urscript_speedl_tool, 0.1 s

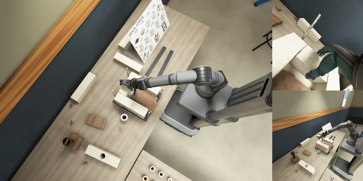R -61 1101 333, -3 100 -4, -85 0 52, 71, tips 13 -2 104, 18 81 105, 4 81 106. Base. Camera 1243, 0 96 27, 100 0 0

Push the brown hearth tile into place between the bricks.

speedl(in_tool([0.004, -0.014, -0.121, 0.00, 0.00, 0.00]), a=5)
rq_move(31)
set_thumb([0.000, 0.000, 0.000])
set_index([0.000, 0.000, 0.000])
set_middle([0.000, 0.000, 0.000])
set_base([0.000, 0.000, 0.00])
